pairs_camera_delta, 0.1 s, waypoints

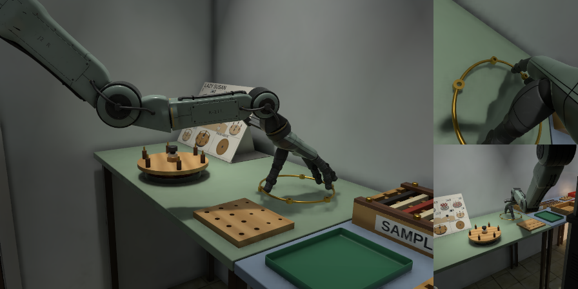R 210 116 1016, -4 98 17, 93 -2 37, 115, tips 24 -20 145, 29 151 135, 6 183 122, -18 146 138. Base. Camera 380, 1 -97 -23

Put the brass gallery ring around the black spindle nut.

position x=-30 y=-41 z=+0 rotation rx=-0.3 ry=+0.3 rz=+0.0 thumb thumb_x=+2 thumb_y=-15 thumb_z=-7 index index_x=+1 index_y=+7 index_z=-5 middle middle_x=+0 middle_y=-1 middle_z=+0 ring ring_x=-2 ring_y=+8 ring_z=-5 | base forward=+0 left=+0 turn_left=+0.0
